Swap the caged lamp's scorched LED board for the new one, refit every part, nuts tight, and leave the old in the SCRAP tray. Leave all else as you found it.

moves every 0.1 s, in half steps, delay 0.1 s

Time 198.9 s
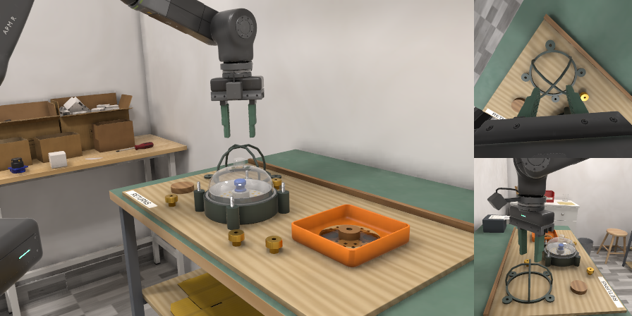C514 R499546490500600500598500481046e427440455

R498498498
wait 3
R497498495
hold
hold
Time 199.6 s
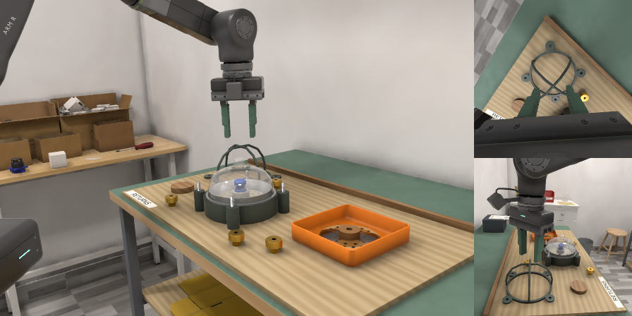C514 R498546490500600500598500481046e427440454

hold
R500514500
R500530500
R498534498
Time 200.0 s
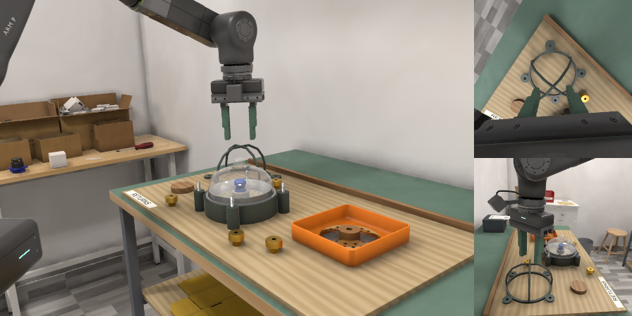C514 R499549490500600500598500481046e428442455

R498526498
R498516498
hold
hold
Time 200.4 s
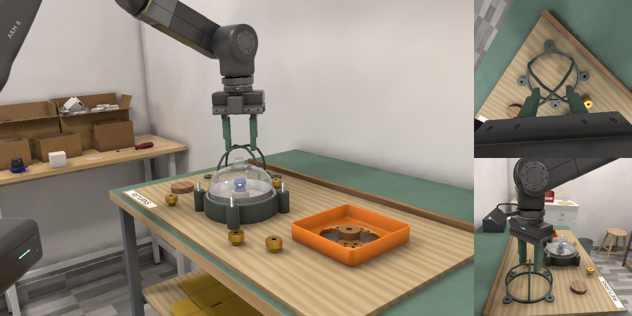C514 R499553490500600500598500481046e429443456

R498496498500500500460
R498496498500500500460
R498498500500500500460
hold
R498498498500500500472
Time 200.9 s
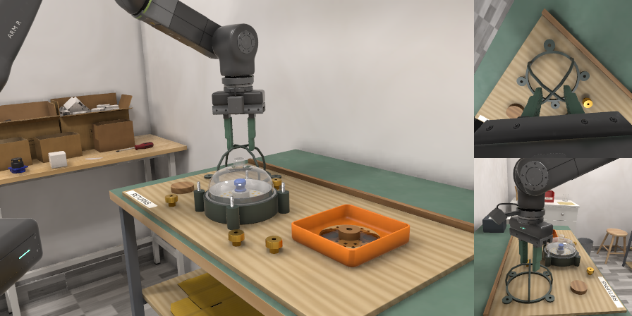C514 R499553490500600500598500481027e429443456

hold
hold
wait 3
R498472491
R497444481
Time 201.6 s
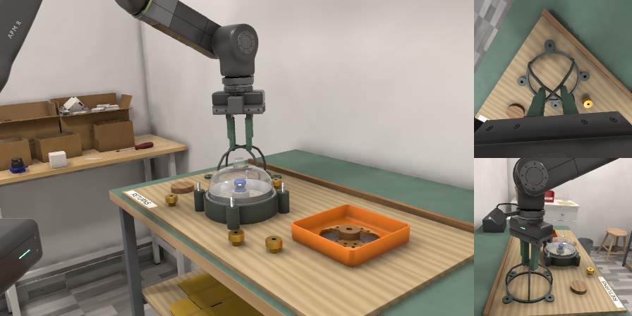C514 R499553490500600500598500481026e429443456

R496418465
R497406451
R498404435
R496414422
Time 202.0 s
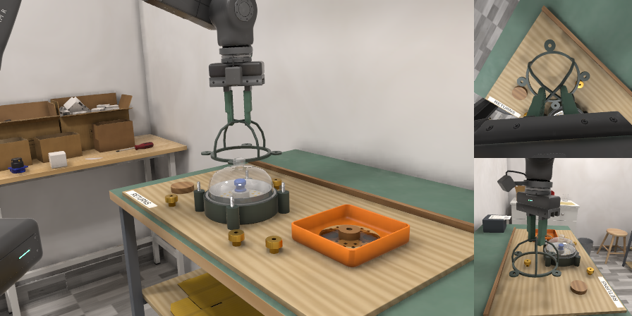C514 R499535481500600500598500481026e424436449

R495436407
R495456393
R497478386
R497494386
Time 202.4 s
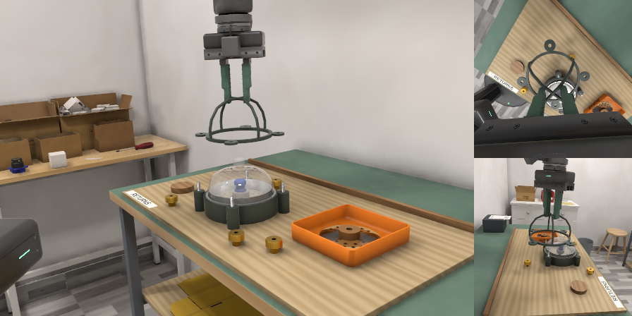C514 R498523457500600500598500481026e416427434

R497506398
R496516414
R498530447
R498542477
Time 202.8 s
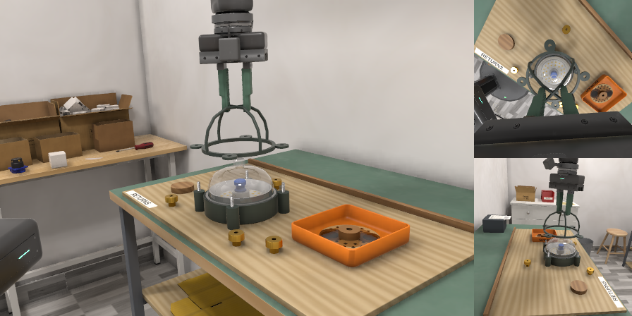C514 R498525440500600501598500481026e415426428

R499548496
R498542500
R498524500
hold
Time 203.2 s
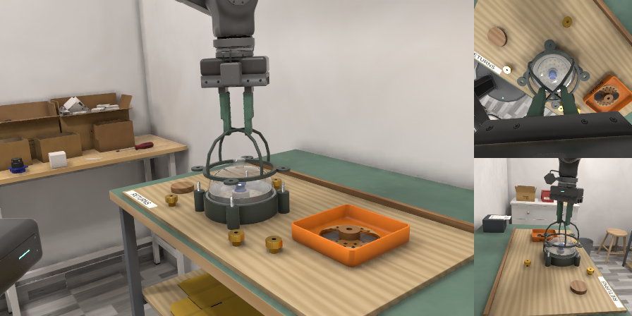C514 R498535438500600500598500481026e420428429

R496498499
hold
R498500500
R500508500500498500500
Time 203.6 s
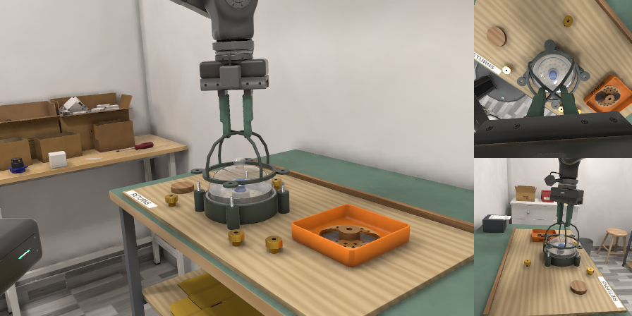C514 R498536438500600500598500481026e420428429

R498518500
R498518500
R498516500
R496516499
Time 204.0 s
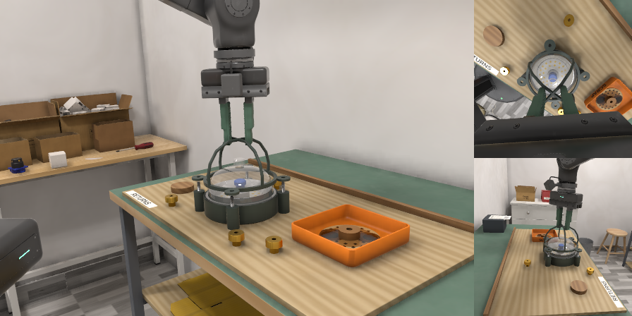C514 R498540439500600500598500482026e422429429

R496518499
R498518498
R498518498
R498510500
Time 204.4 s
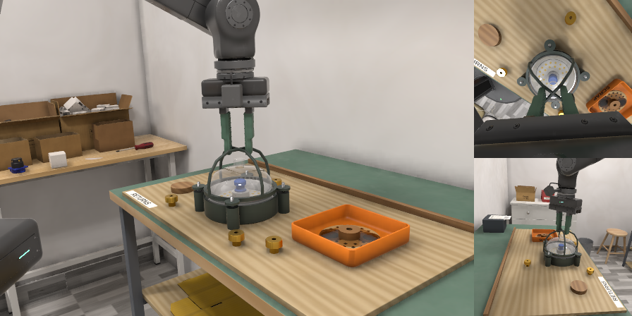C514 R498544438500600500598500482026e423430430

hold
hold
R496502497502498498520
hold
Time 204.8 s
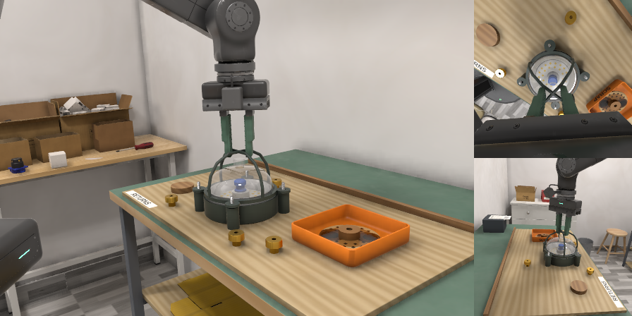C514 R498544439500600500598500482026e424430430

R498502498500500500500
hold
hold
hold
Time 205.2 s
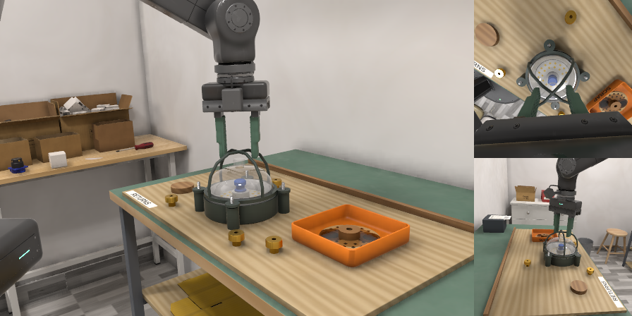C514 R498545438500600500598500482046e424430430

R496496499
R498480500
R498462498
R495462481500498500500
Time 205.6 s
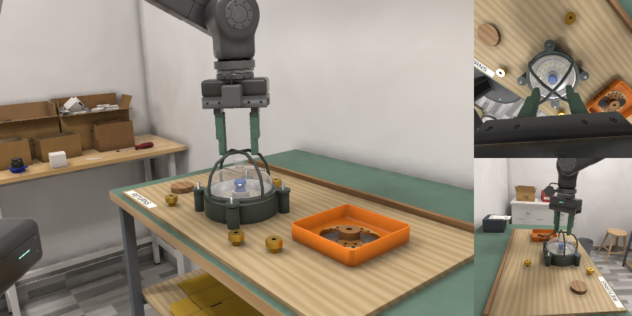C514 R498542438500600500598500482046e423430430

R495472460500496500490
R495490428500496500500
R493506403500494500500
R493532395500492500500
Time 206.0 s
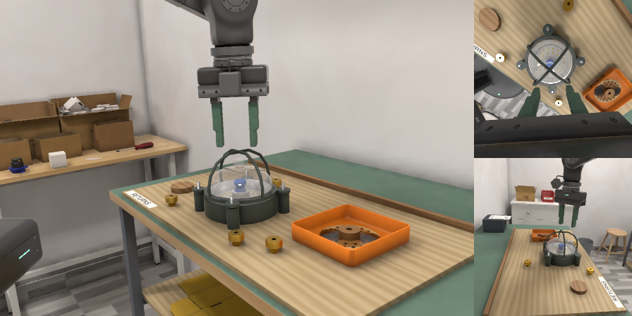C514 R497538427500600500599500485040e420428425

R492556403500492500500
R492578421500494500500
R495586440498494500500
R495570458
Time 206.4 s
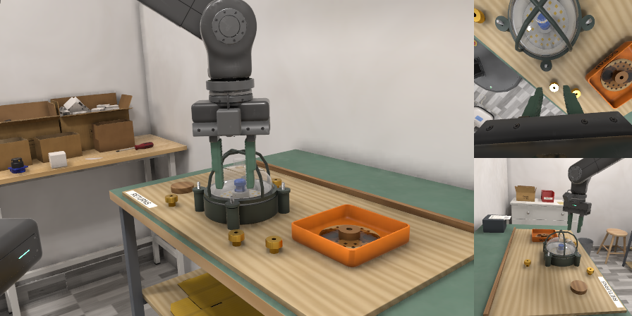C514 R496554406500600500600500491036e429432417

R496546475500498498500
R496522489500498498500
hold
hold
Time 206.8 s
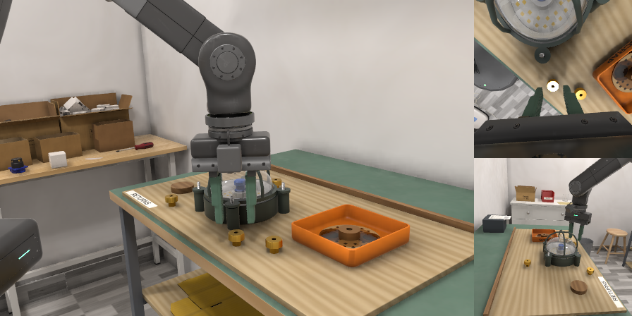C514 R496561403500600500600500493036e433434416

hold
hold
hold
R500500502
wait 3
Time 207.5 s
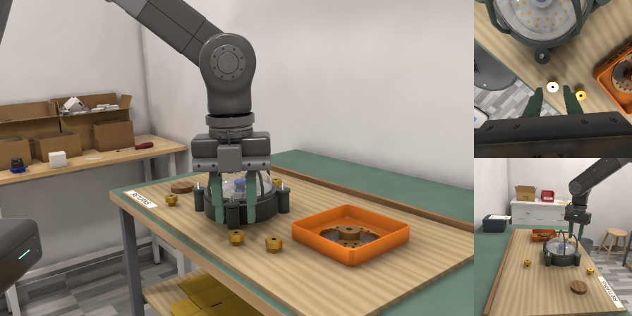C514 R496561403500600500600500493036e433434416

R498510500
R498520500
R498524500
R498522500
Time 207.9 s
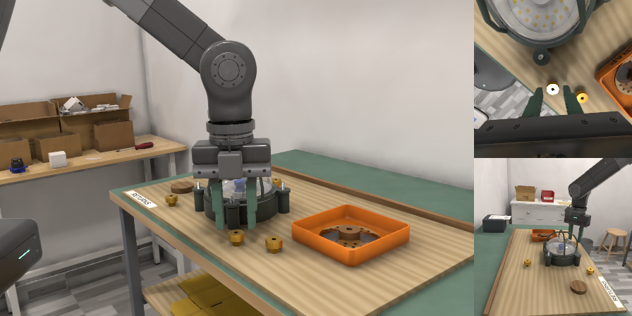C514 R496564403500600500600500493036e436436416

R498514500
hold
hold
R498498500500500500464
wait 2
